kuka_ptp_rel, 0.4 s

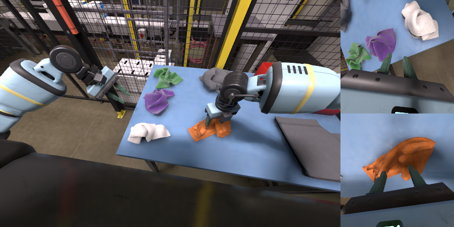R joints 123 33 -110 106 -91 74 -128, 479 -148 61, 2 -4 -100, 35 -94 4, 60. L joints 75 59 -39 111 91 -82 -90, 496 259 142, 16 -49 -86, -71 55 -44, 31. Torso joints 406. Base. Head 8 54. Camera 186 11 501, 57 9 -81, 15 -99 0

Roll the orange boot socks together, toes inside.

R: PTP_REL {A1 -0.68, A2 11.19, A3 2.77, A4 -3.36, A5 9.85, A6 -4.03, A7 -13.57}
R: GRIP(70.8)
L: PTP_REL {A1 -0.15, A2 0.04, A3 -0.01, A4 -0.04, A5 0.00, A6 0.10, A7 -0.11}
